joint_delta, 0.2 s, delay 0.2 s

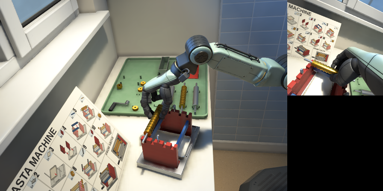R joints -63 17 103 -8 -81 35, 359 547 144, -13 22 -97, 86 52 0, 19, tips 19 37 149, 31 74 150, 8 75 150, -14 52 68. Torso joints 689. Base. Camera -211 913 720, 70 -40 -59, -56 -82 -11

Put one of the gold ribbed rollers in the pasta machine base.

R500493497498511516485t503524492i498487495m499490496r500500500
